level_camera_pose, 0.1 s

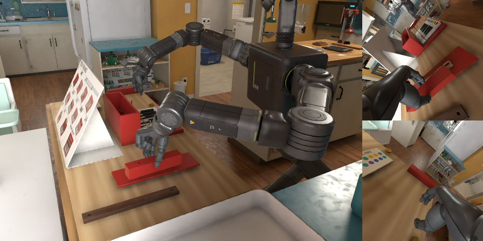R -210 476 1376, 0 100 0, -45 1 90, 45, tips 15 17 124, 23 77 125, 6 77 125, -10 40 66, -21 39 60. L -79 462 721, -15 98 -8, 46 0 -89, 27, tips 17 -24 126, 20 -67 126, 4 -65 125, -10 -40 67, -21 -39 59. Base. Camera 1416, 0 42 91, 100 -1 0
R447619594500600500455501590045t500500500i500500500m500500500r500500500l500500500 L480615430485598492546500411027t500500500i500500500m500500500r500500500l500500500 B500500500

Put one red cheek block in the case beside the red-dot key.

R440620605500600500456500590045 L482613445485599492546500411012t501473492i500513496m501513494
